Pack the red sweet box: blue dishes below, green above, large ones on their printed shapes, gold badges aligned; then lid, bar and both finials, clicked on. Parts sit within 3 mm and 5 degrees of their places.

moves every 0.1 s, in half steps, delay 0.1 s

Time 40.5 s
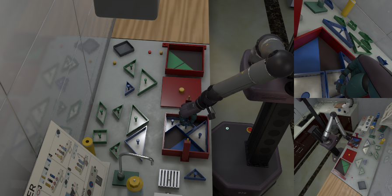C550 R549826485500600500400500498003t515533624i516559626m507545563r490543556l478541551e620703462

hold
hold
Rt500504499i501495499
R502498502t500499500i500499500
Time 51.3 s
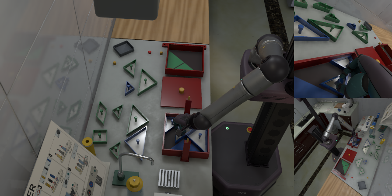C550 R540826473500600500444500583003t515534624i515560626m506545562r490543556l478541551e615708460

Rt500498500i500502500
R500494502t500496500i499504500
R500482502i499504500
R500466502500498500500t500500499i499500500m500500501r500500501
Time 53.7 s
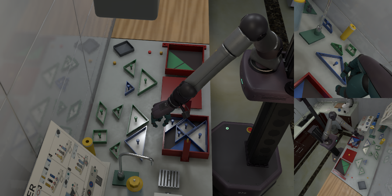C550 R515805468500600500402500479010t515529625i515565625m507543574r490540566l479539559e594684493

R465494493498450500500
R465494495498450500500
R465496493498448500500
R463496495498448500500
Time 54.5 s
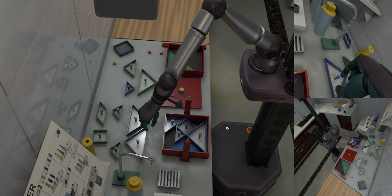C550 R503805466500600501428501430010t515529625i515565625m507543574r490540566l479539559e567698539

R463504493496448501500e441640610
R463508495496448501500e451640580
R463516495498448500500e459638553
R463524495498450500500
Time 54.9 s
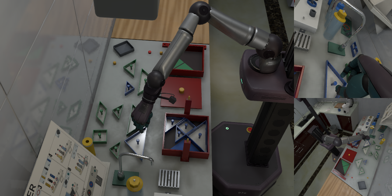C550 R497806465500600500450500413010t515529625i515565625m507543574r490540566l479539559e559719554

R465536495498450500500
R469546496498454500500
R477554497500464500500
R486554498500476502500
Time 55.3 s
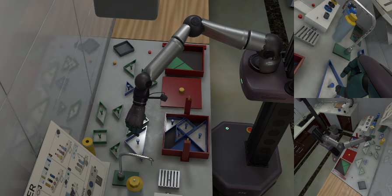C550 R491814464500600500475500403010t515529625i515565625m507543574r490540566l479539559e554737553

R494538501500486502500
R498520500
hold
hold
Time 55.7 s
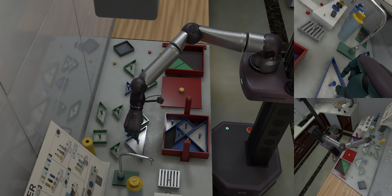C550 R490818464500600500479500402010t515529625i515565625m507543574r490540566l479539559e553742552

hold
hold
R504510501
R504522501
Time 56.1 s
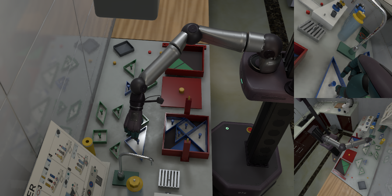C550 R490819464500600500479500402010t515529625i515565625m507543574r490540566l479539559e553742551

R504538501
R502546502
R502544502
R502536502500502500500t500506500i500496500
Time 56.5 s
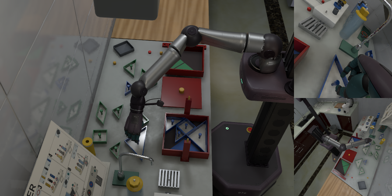C550 R490825464500600500479500402010t515529625i515565625m507543574r490540566l479539559e553746551

R502524502
Ri500496500
R502504502t500501500i500495500
hold
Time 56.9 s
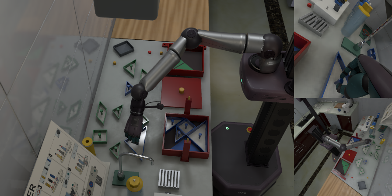C550 R490828464500600500478500402004t515533625i515561626m507543575r490540566l479539559e553748550

R502500502t500504499i500498499
Rt501509498i501495498m500500498r500501498l500500499
Rt501511497i501493497m500500497r500500497l501500497
hold
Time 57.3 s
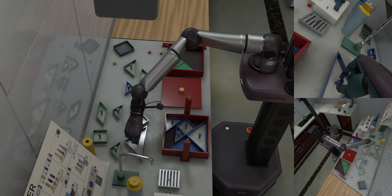C550 R490828464500600500478500402002t515535625i516560625m507543572r490540564l479539557e553748550

Ri501492498m500500497r500500497
Rm500500497r500500497l500500498
Rm500500497l500500498
Rm500500497r500500497l500500498
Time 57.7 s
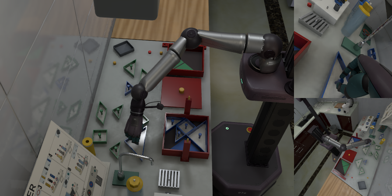C550 R490828464500600500478500402002t515535625i515560625m507544569r491540561l479539555e553748550

R502490502m500500497l500501498
R502478502m500500497r500501497l500501498
R504454501500502500500e501478508
R508426501500504500500m500500497r499501498l500501498e504456514
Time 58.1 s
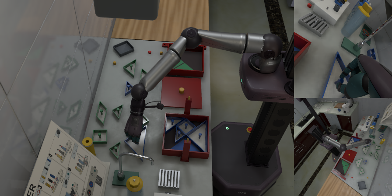C550 R491825464500600500478500402002t515535624i515561626m507544566r491541558l479540553e553746551

R516398500500512500500e509430523
R526378500500520500500
R538370498500530500500m500501498r500502499l500501499
R550372497500538500500
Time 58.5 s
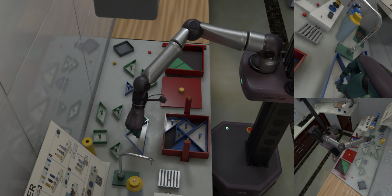C550 R494807463500600500467500405002t515535624i515561626m507544563r490542556l478542551e555733554

R560386495500544500500
R564402495500548498500
R566420496500550498500
R566432496500552498500
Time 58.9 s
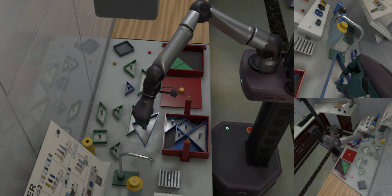C550 R504792462500600500445500417002t515535624i515561626m507545563r490543556l478542551e563708553

R568444494500552500500
R568450494500552500500
R566456494500552500500e597382407
R564460497500552500500e601400404
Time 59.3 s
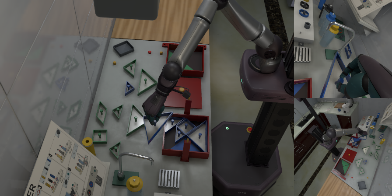C550 R514785461500600500424501435002t515535624i515561626m507545563r490543556l478542551e577686541

R564466497500554500500e601416404
R564470497500554500500
R566472494500554500500
R564476495500552500500
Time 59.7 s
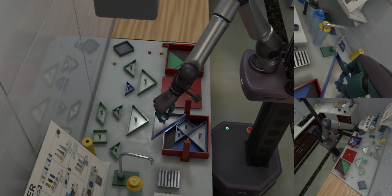C550 R523781460501600501410501456002t515535624i515561626m507545563r490543556l478542551e592674526

R564478495498552500500
R564484495500552500500
R566488496500552500500
R566490494500552502500
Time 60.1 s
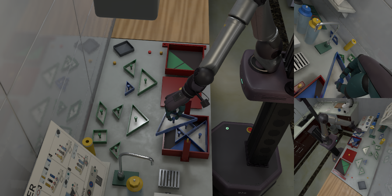C550 R534779459501600500401501486002t515535624i515561626m507545563r490543556l478542551e603669518

R566496496500552502500
R566504494500552502500
R560532495500546500500
R548570495500538500500
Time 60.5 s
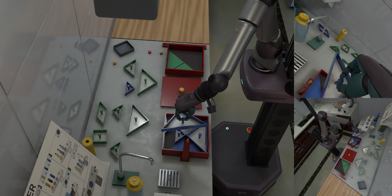C550 R543781457500600499401500512002t515535624i515561626m507545563r490543556l478542551e608669513

R532604497502526500500
R518628499
R508632503
R507624503e453562428
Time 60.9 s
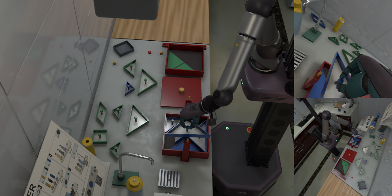C550 R546800457500600500402500521002t515535624i515561626m507545563r490543556l478542551e602676501

R505602503
R504578501
R502550502
R502528502
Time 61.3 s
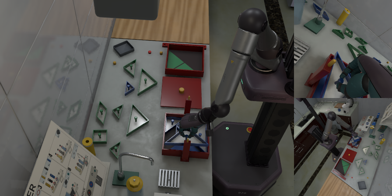C550 R546812457501600500402500521002t515535624i515561626m507545563r490543556l478542551e596684493

R502510502
hold
hold
R502504502498504500500
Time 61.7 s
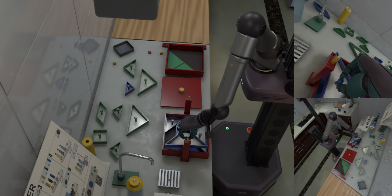C550 R546813457500600500402500521002t515535624i515561626m507545563r490543556l478542551e596685492

R504508501498508500500
R504514499
R504518499500506500500
R502520498
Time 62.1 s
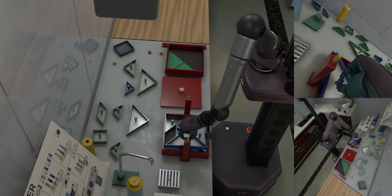C550 R546815457500600500403500524002t515535624i515561626m507545563r490543556l478542551e595686490

R502520498
R501520496
R501520494
R501520496
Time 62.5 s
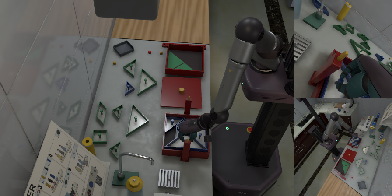C550 R546819456501600500403501525002t515535624i515561626m507545563r490543556l478542551e594689488

R502520498t502508498i501491497
R502520500
R502520502
R503522504
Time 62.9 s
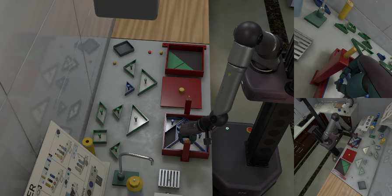C550 R546822455501600500403501525003t515535625i516560625m507545563r490543556l478542551e593691486

R503520504
R502520502
R502516502
R502510502
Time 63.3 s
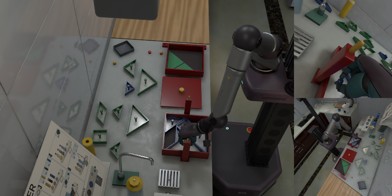C550 R546826456501600500403501525003t515535625i516560625m507545563r490543556l478542551e592694484

R502504502
hold
hold
Rt501507498i501494498
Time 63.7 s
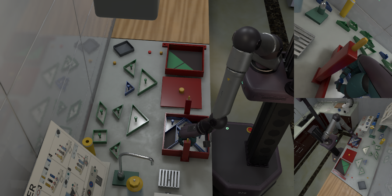C550 R546826456500600500403500525003t515535625i516560625m507545563r490543556l478542551e592694483

R502498502t500502499i500498499
Rt500499500i500501500
R502496502t500497500i500503500
R500484502t500496500i500503500
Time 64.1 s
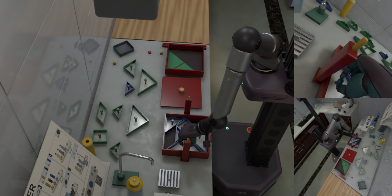C550 R546826456501600500403501525005t515533625i515562625m507545563r490543556l478542551e592694483

R498466502t500499500i500501500
R482446505500496500500t500496500i499502500m500499503r500499502l500499502
R463432508500490500500m500499504r500499504l500499503
R431430514500482500500i500501500m500497506r500497505l501498506
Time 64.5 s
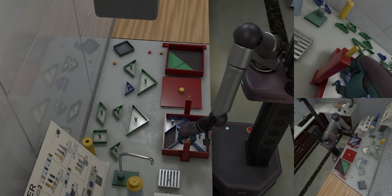C550 R544820456500600500403500523010t515529625i515565625m507544565r490542558l478541552e593690487

R404436520500474500500t500499500m499500507r500499506l500499503
R383446527500468502500l501498504e461484566
R372456535500462502500m500501503r500500504l501499503e453494568
R369464544500460502500m500500502
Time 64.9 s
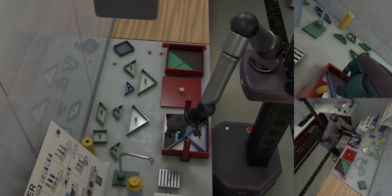C550 R525811460500600500400500505011t515528625i515565625m506543571r490540565l479539558e589686497

R368470552498458500500m500500502r500500502l500500502
R371474559498456500500m500500502
R374476567498456500500m500501502
R380478576498454502500
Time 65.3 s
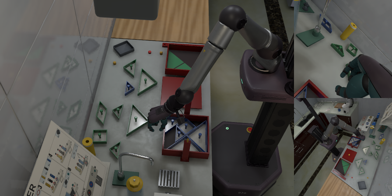C550 R508807467501600500401501485011t515528625i515565625m506543573r490540566l479539559e579688510

R385480586498452502500
R393484597498450502500
R400484606498450502500
R412486616498450502500
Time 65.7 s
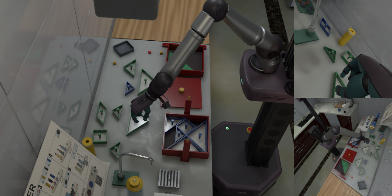C550 R489805483501600501410501457011t515528625i515565625m506544574r490540566l479539559e567697538

R421486625498450502500
R435490633498450502500
R446492639498450502500e504644663
R458498642498450502500
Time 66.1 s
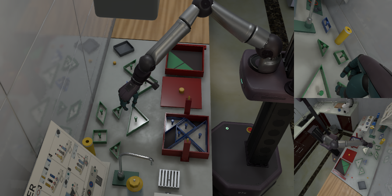C550 R478804503500600501424501435011t515528625i515565625m506544574r490540566l479539559e564717568

R469504644498452502500
R481510644498454500500
R489516645498456500500
R499522644500458500500
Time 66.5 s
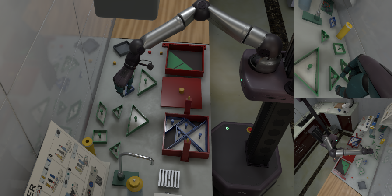C550 R475805522500600500439500421011t515528625i515565625m506544574r490540566l479539559e567734583

R505530641500460500500e515574534
R511540630500464500500e512570525
R513552615500468500500
R513554585500478500500
